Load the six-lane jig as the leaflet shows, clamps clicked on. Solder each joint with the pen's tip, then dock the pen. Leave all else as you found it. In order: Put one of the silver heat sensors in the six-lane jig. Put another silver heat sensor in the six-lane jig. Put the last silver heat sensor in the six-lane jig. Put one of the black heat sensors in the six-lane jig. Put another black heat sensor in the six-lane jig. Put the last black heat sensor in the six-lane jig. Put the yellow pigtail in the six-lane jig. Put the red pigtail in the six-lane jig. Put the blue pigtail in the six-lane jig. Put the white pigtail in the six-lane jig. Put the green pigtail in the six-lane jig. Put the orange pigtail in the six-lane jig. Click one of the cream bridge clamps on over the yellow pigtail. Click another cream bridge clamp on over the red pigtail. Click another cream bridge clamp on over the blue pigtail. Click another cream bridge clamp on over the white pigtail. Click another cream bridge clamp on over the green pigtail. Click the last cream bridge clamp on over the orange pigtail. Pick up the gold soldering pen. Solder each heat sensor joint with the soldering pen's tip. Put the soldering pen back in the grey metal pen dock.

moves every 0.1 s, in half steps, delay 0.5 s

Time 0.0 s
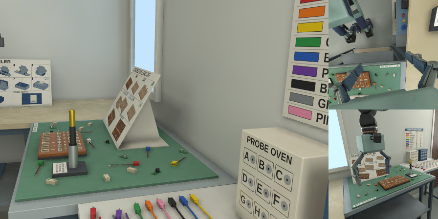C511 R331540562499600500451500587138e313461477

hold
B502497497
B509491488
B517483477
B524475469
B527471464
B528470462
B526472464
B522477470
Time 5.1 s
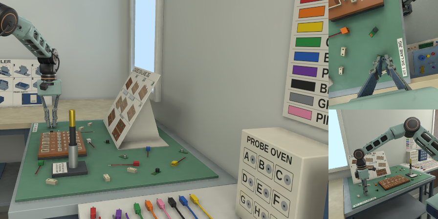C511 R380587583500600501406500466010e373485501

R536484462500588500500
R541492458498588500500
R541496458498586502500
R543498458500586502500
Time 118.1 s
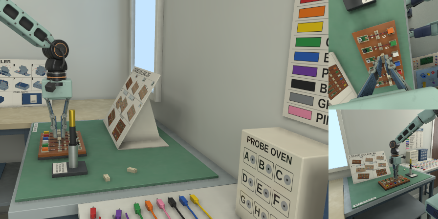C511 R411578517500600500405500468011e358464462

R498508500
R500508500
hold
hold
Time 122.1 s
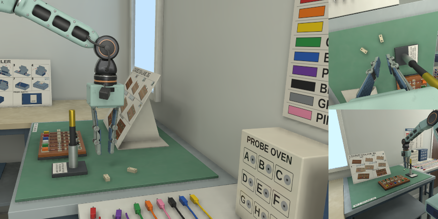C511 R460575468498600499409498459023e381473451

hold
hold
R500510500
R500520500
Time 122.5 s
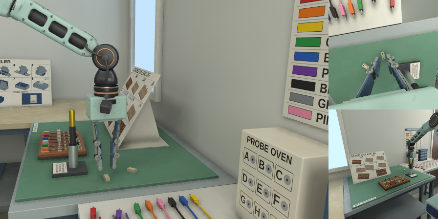C511 R463581455499600501409500459023e384475445

R500524502502500500500
R500520502
R500514500
hold
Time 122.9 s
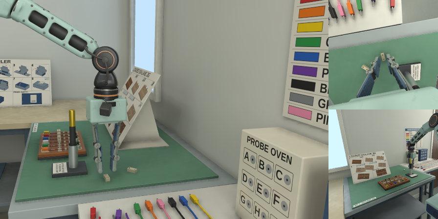C511 R463582455500600500409500459023e384475445

hold
hold
R500500500500500500476
hold
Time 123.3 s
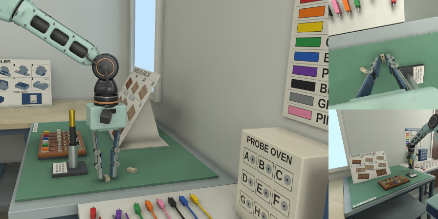C511 R463586455500600501409500459023e386476445

hold
hold
hold
hold
R500480504
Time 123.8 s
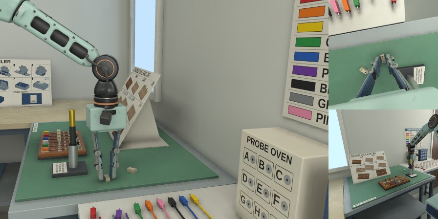C511 R463587455500600501409500459016e386476445

R499448508
R492434537500502500500
R485446583500504502500
R472466612498504502500
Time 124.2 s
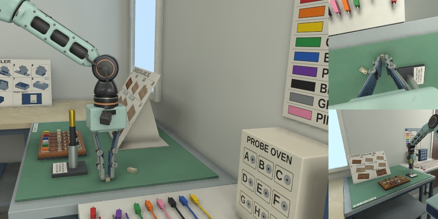C511 R463587455500600501409500459011e386476445

R455484620498504502500
R433496611500506500500
R415498597502506500500
R398496585502504500500
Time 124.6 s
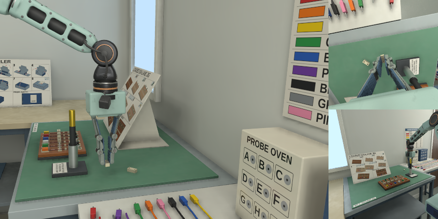C511 R462576461500600501408500460011e382474446

R389496574502504500500
R390498564502504502500
R395500559502504502500
R412506549
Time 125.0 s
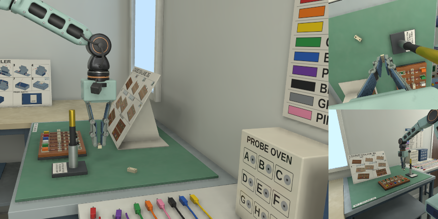C511 R450573485499600500407499463011e376470455

R438518533500502502500
R468524521
R487524509
R498516500
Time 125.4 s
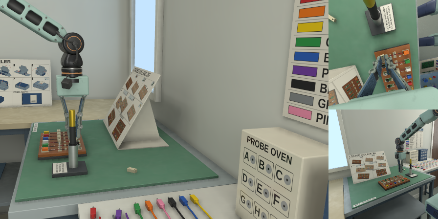C511 R429573499500600500406500466011e361464458

hold
hold
R500500500
hold
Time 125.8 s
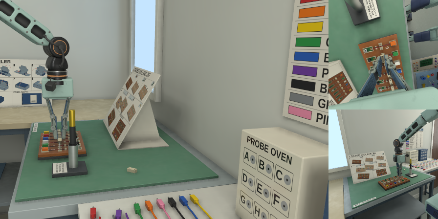C511 R414577507499600500405500468011e355463459

hold
R500504500
R500506500
R500506500
R500506500
R500508500
R500508500
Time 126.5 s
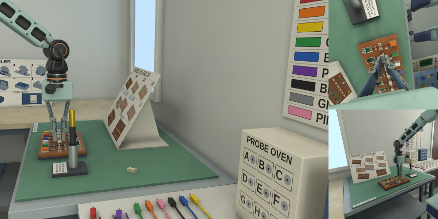C511 R414578507499600501405500468011e356463460

hold
R500500500
hold
hold
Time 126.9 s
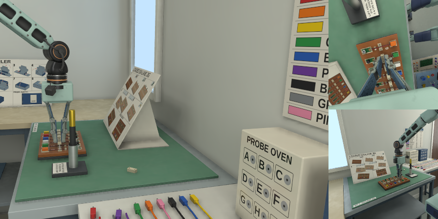C511 R414579507499600500405499468011e356463460

R500510500
R500518500
R500518500
R500518500
R500512500
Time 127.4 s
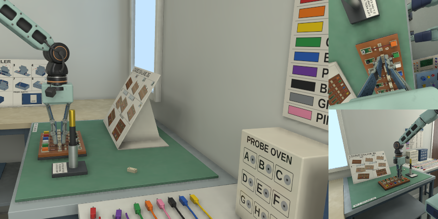C511 R414580507499600501405500468011e357463460

R500504500
hold
hold
R500500500
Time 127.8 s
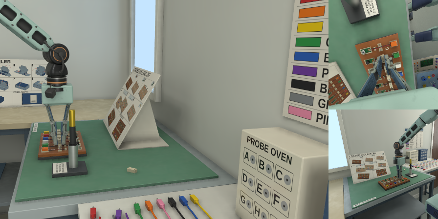C511 R414581507500600501405500468011e358463460

hold
hold
hold
R500500500500500500512
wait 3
R502498500
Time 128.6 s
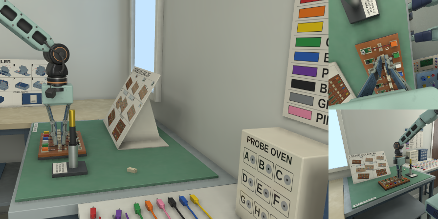C511 R414581507499600501405500468011e357463460

R511480493
R524460483
R557464462502488502500
R591484442502472502500
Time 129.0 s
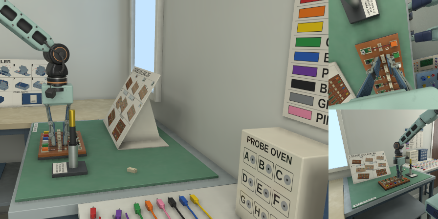C511 R414581507499600501405500468023e357463460

R613500438502464502500
R619506445502460502500
R619506447502460500500
R615502440502460498500
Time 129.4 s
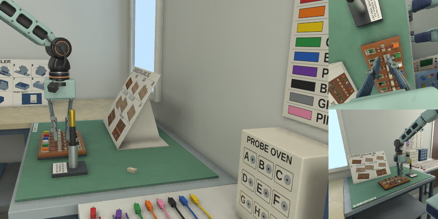C511 R418575505499600501406500466023e356463459

R610498432500460496500
R606498429500462496500
R600504433498464496500
R589514437497466494500
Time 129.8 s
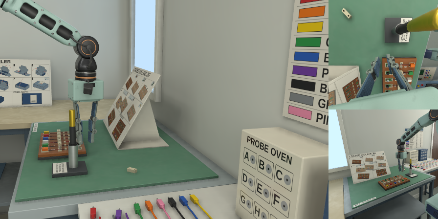C511 R443575492496600502419498442023e371468457

R561528456497478494500
R533538477
R515530494498498496500
R504512498
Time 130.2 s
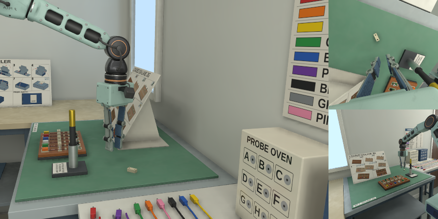C511 R467575477497600503440500420023e388477451

hold
hold
R500510500
R500520500
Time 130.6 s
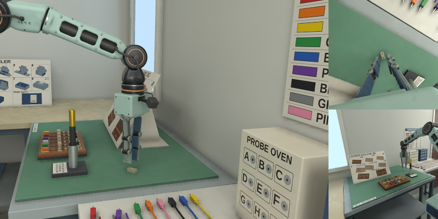C511 R479581469498600501451500413023e398486448

R502524500
R500522500
R500514500
hold
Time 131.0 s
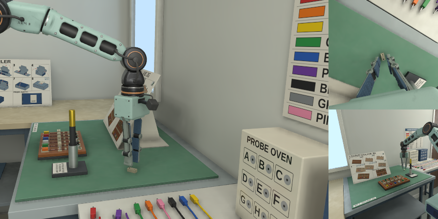C511 R479582469500600501451500413023e398486448

hold
hold
R500500500500500502476
hold
